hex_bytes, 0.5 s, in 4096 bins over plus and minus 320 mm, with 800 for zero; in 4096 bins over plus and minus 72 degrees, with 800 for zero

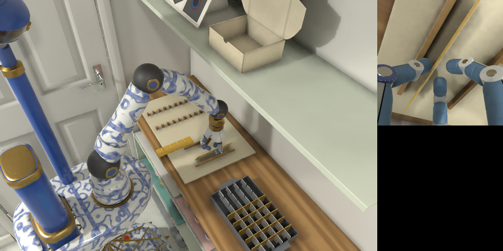R 93 1074 903, -3 100 9, -47 -9 88, 20, tips 0 -20 146, 15 9 145, -14 8 145. Base. Camera 1126, -1 72 70, 100 1 0

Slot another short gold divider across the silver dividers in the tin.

80080B7FA86D803800F758008307F47CC7E27EF8347DF7EF800800800
